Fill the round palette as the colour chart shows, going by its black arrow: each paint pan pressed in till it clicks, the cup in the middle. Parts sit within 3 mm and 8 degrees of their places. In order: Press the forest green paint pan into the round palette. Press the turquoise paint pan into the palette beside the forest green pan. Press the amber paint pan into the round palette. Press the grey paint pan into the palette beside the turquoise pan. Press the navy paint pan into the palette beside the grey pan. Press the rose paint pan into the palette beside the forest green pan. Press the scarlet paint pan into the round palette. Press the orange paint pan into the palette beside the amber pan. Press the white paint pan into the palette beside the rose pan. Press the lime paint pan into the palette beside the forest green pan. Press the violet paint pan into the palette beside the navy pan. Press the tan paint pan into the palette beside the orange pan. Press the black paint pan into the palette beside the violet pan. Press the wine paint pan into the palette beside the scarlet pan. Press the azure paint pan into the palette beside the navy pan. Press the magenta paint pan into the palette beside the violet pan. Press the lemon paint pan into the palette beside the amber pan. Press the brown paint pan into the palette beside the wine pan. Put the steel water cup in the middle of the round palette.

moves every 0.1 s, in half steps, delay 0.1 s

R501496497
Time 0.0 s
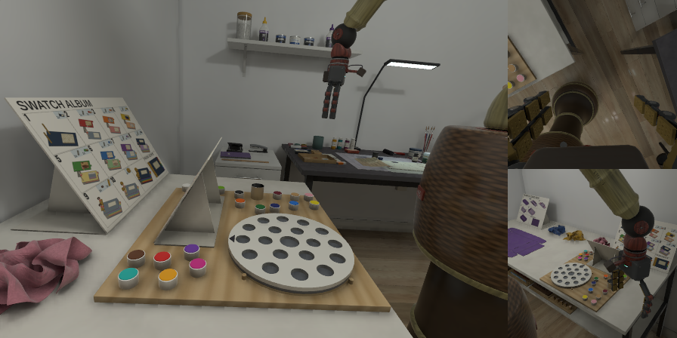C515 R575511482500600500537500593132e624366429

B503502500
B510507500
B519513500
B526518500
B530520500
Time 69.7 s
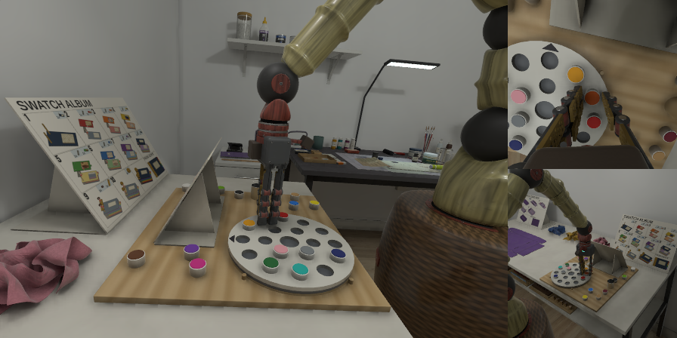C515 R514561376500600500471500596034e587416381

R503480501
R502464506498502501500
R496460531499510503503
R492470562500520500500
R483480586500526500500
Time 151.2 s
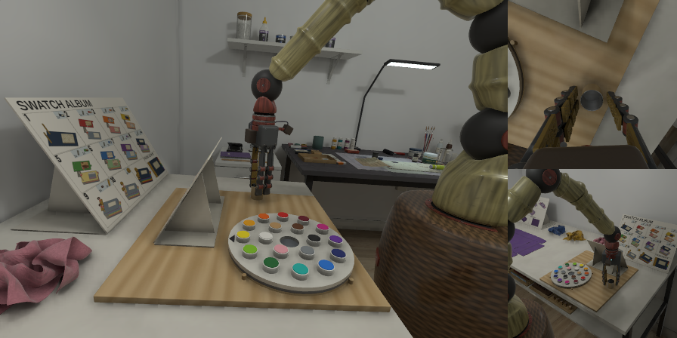C515 R510560418500600500455500589050e584418399

hold
hold
hold
hold
R503492501
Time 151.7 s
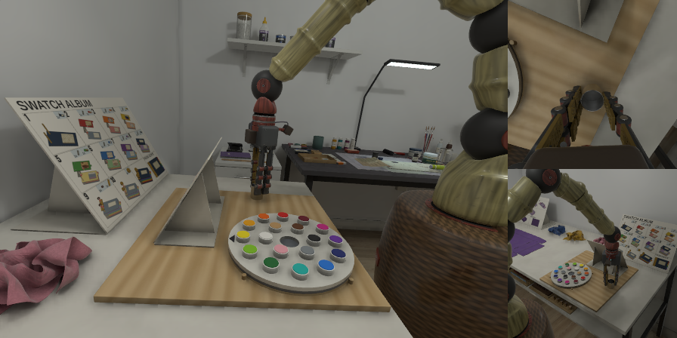C515 R510560418500600500455500589036e584418399

R503478501
R503462497
R509450476
R515446451
R522460423
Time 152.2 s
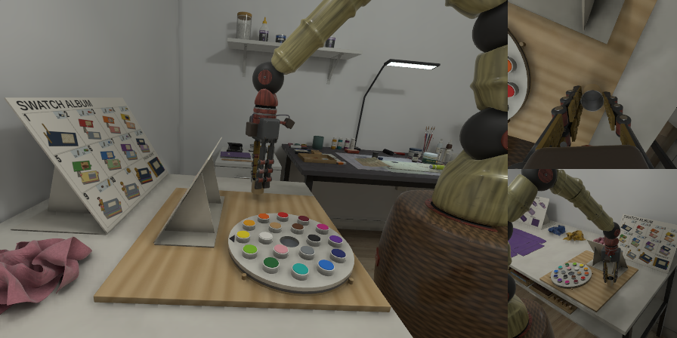C515 R511552415500600501455500589036e590413395

R528480404
R530496397
R529498395
R531498394
R531496394
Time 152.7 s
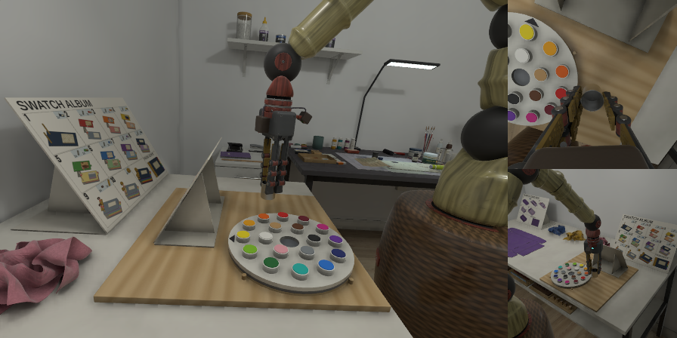C515 R518549388500600502455499589036e597410385

R531496394
R529498395
R527502406
R522506423
R515510451
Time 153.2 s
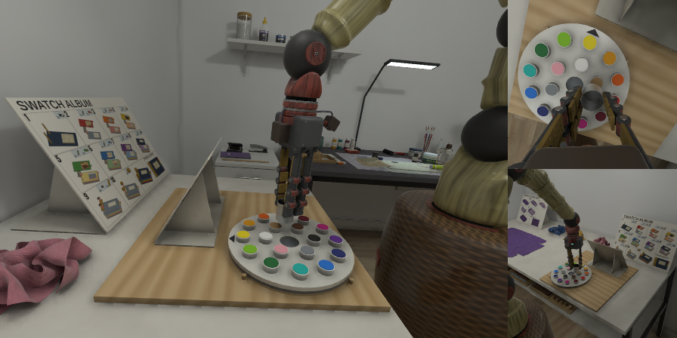C515 R525549362500600502455498589036e601409376

R509516476
R504514494
R502510499
hold
hold
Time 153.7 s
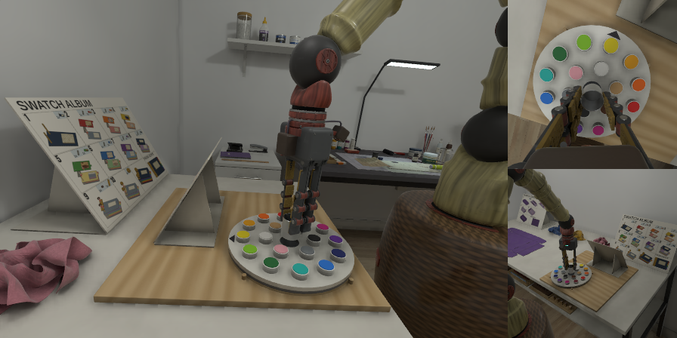C515 R527553357500600501455500589036e599410374

hold
hold
R503504501
R503512501
R501512502
R501506502
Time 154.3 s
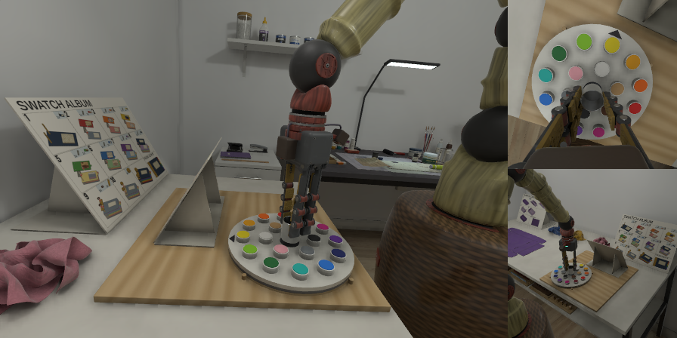C515 R527555357501600501455500589036e597411374

R503504501
R504504501
R503508501
R503512501
R503504501
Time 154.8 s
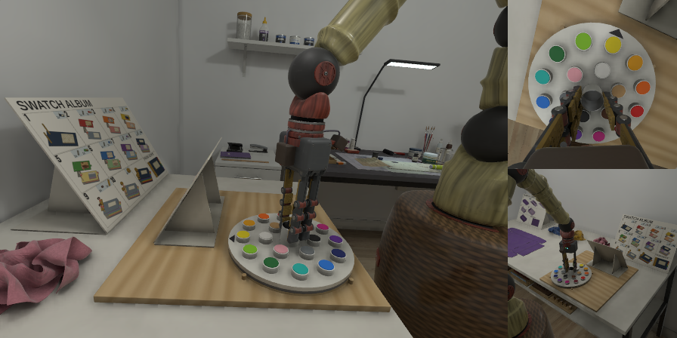C515 R527558357500600501455500589036e596412374

R503498501
Re489492498
hold
hold
hold
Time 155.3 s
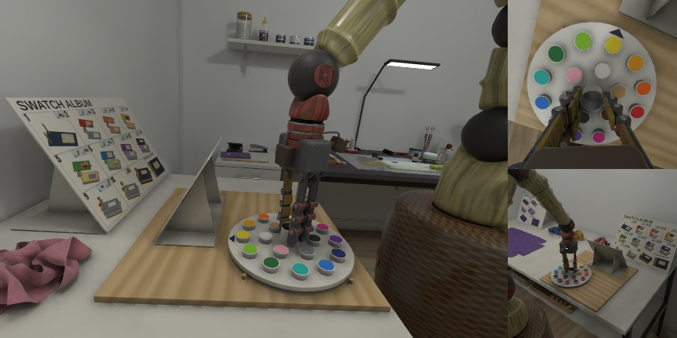C515 R527558357500600500455500589036e596411374

R503496501498500501510
hold
hold
hold
hold
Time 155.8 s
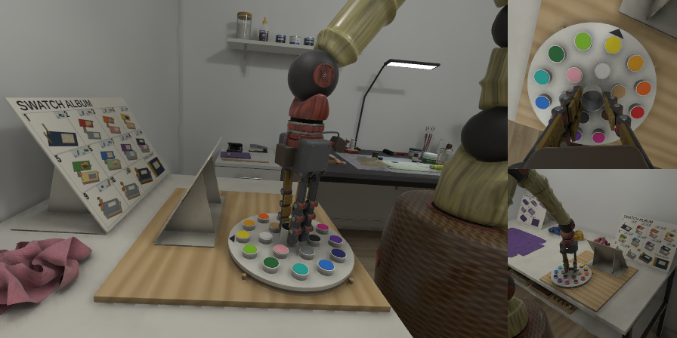C515 R527558357500600500455500589037e596411374

hold
hold
hold
R503472501
R504448501500500500527
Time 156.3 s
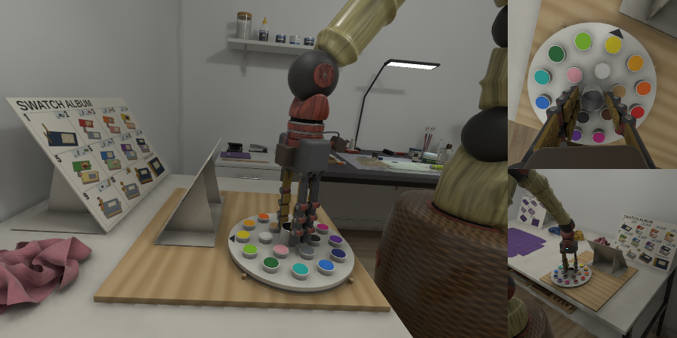C515 R527556357500600500455500589046e597411374

R507430502
R511422502
R511410502
R514404504
R518412504
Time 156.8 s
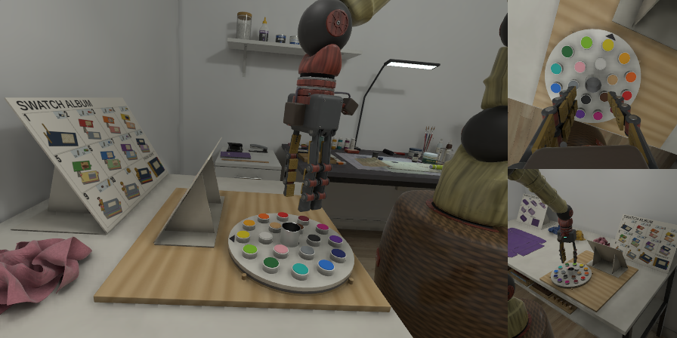C515 R529535357500600500455500589063e612404378

R520426504
R518450504
R516470503
R511488502
hold
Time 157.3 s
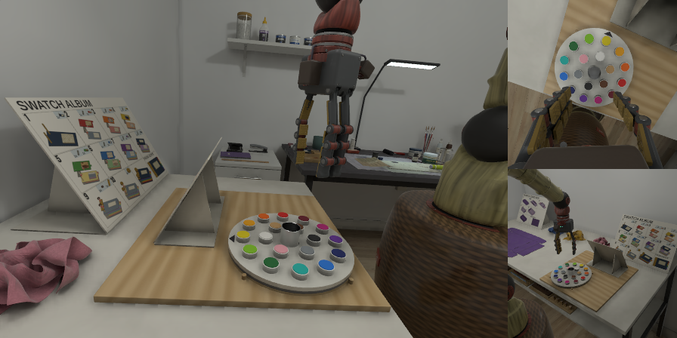C515 R533524358500600500455500589073e620401380

hold
hold
hold
hold
hold
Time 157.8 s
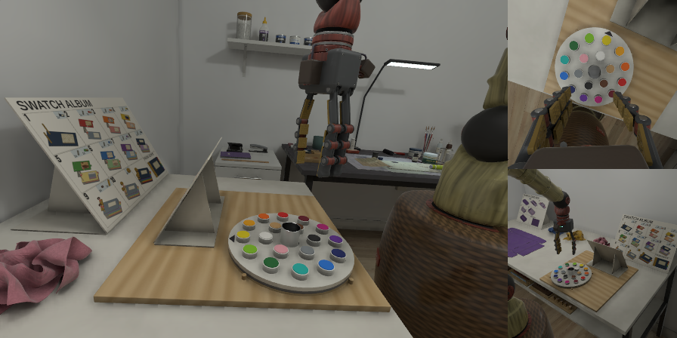C515 R533524358500600500455500589073e620401380

hold
hold
hold
hold
hold
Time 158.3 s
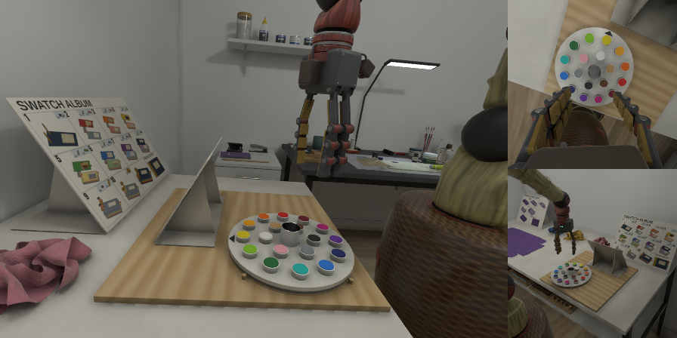C515 R533524358500600500455500589073e620401380

done
